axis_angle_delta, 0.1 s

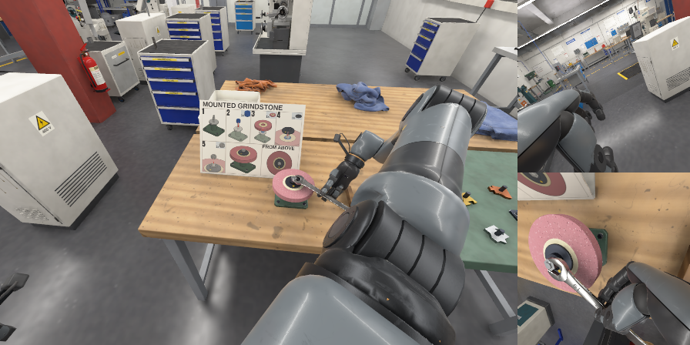R 256 -552 971, 3 100 -7, 11 -7 -99, 0, tips 17 39 123, 24 55 124, 6 53 123, -14 43 56. L 528 188 1049, 33 -2 -94, -77 -58 -26, 26, tips 17 -17 108, 27 -76 109, 6 -44 75, -13 -40 66. Base. Head -49 43. Camera 105 -63 1501, 48 -55 -68, -75 -66 0

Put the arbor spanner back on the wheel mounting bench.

right position: 0.6 0.0 0.0; rotation: 0.06 0.02 1.00 1.2; thumb: 0.3 2.5 -1.1; index: -0.1 -1.6 -0.7; middle: 0.0 -1.4 -0.9; ring: 0.0 0.0 0.0
left position: 0.0 0.0 0.0; gripper: 2.7; thumb: 0.0 0.1 0.1; index: 0.0 0.0 0.0; middle: 0.0 0.0 0.0; ring: 0.0 0.0 0.0
base: 0.0 0.0 0.0
head: 0.1 0.0
